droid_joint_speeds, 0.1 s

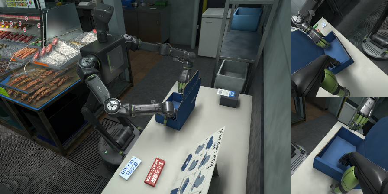R joints 60 23 -62 61 92 -76 -56, 527 -95 41, -17 -3 -99, 9 100 -5, 75, tips 15 1 124, 21 91 125, 4 92 125, -12 92 122, -28 94 108. L joints 65 38 -59 78 88 -87 -59, 519 199 119, 1 22 -97, 6 97 22, 85, tips 15 4 125, 21 -96 127, 4 -98 125, -13 -98 121, -28 -99 105. Torso joints 439. Base. Camera 849 -871 870, -42 68 -60, 88 48 -7

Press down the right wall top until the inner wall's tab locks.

[0.00, 0.00, 0.00, 0.00, 0.00, 0.00, 0.00, 0.22, 0.000, 0.000, 0.000, 0.000, 0.000, 0.000, 0.000, 0.000, 0.000, 0.000, 0.000, 0.000, 0.000, 0.000, 0.000, -0.06, -0.02, -0.01, -0.02, -0.04, 0.06, -0.03, 0.11, 0.000, 0.000, 0.000, 0.000, 0.000, 0.000, 0.000, 0.000, 0.000, 0.000, 0.000, 0.000, 0.000, 0.000, 0.000, 0.000, 0.000, 0.000, 0.00]
